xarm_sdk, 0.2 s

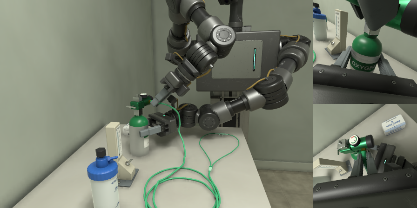R 524 -294 1022, -2 -71 -70, -95 25 -22, 11. L 557 -353 934, 67 -74 -4, -74 -68 0, 63. Camera 1290 -132 1229, -94 -20 -26, -19 98 -4
right.set_servo_cartesian([524.3, -293.6, 1021.7, -162.9, -42.8, -116.3])
right.set_gripper_position(83)
left.set_servo_cartesian([556.6, -352.6, 934.5, -176.3, -87.6, -51.2])
left.set_gripper_position(489)

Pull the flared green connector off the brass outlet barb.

right.set_servo_cartesian([526.4, -290.7, 1021.1, -151.2, -39.8, -123.6])
right.set_gripper_position(3)
left.set_servo_cartesian([556.2, -354.8, 931.2, -164.7, -87.0, -63.0])
left.set_gripper_position(415)
